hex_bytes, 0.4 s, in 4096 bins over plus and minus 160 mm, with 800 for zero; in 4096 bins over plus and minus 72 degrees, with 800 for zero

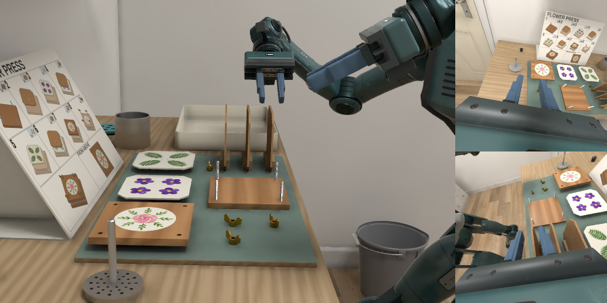R 101 219 1215, 3 59 -81, -100 1 -3, 31. L 120 107 729, -85 52 11, 14 2 99, 33. Base. Camera 392, 1 27 96, 100 -2 0

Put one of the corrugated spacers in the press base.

7397E87707D477580CB9062AAA6BA179B74382FFF8800800800
